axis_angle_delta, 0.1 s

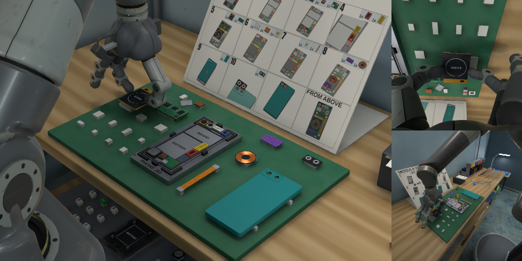R 525 400 49, 0 0 -100, -9 100 0, 45, tips 0 -37 159, 30 110 168, 0 31 160, -30 111 167. Base. Camera -72 -533 692, 52 65 -55, 77 -63 -2

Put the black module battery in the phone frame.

position: -0.7 -4.2 0.3; rotation: -0.62 0.73 -0.30 0.2; gripper: 3.0; thumb: 0.0 0.1 0.0; index: 0.0 0.0 0.0; middle: 0.0 -0.3 -0.1
base: 0.0 0.0 0.0
